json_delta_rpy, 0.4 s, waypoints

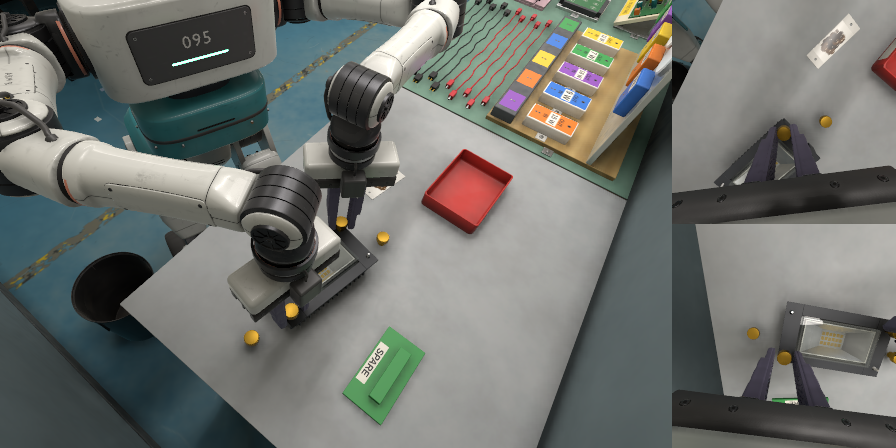R 579 -61 73, 0 0 -100, -19 98 0, 30. L 482 90 74, 0 0 -100, 44 90 0, 21. Base. Camera 763 -142 613, -43 34 -84, 53 85 7

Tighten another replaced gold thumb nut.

{"right": {"position": {"x": 0.1, "y": 0.1, "z": -0.4}, "rotation": {"roll": 0.1, "pitch": 0.1, "yaw": -15.6}, "grip": 0.00}, "left": {"position": {"x": -0.2, "y": 0.6, "z": -0.2}, "rotation": {"roll": 0.0, "pitch": -0.1, "yaw": 15.6}, "grip": 0.28}}
